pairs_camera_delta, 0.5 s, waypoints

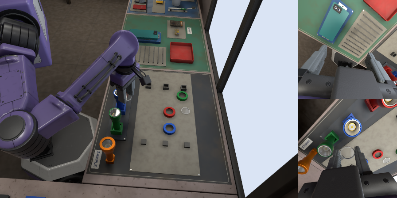R -79 -13 767, -4 66 75, 54 -62 58, 35. L -17 -446 1040, -4 66 75, 35 72 -60, 94. Base. Camera 722, 4 -66 -75

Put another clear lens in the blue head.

R: position x=-31 y=-29 z=+32 rotation rx=+0.5 ry=+0.0 rz=+0.0 grip=-2 | L: position x=+0 y=+0 z=+0 | base forward=+0 left=+0 turn_left=+0.0
